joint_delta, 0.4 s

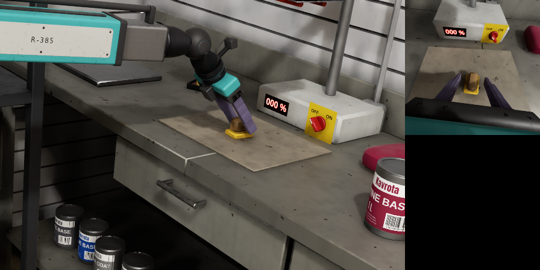R joints 7 86 87 0 -47 0, 818 -99 922, 63 -8 -78, -13 -99 0, 70. Torso joints 651. Camera -360 -1209 1464, 65 68 -34, 75 -65 12

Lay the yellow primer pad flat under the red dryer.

R500522490501478500500
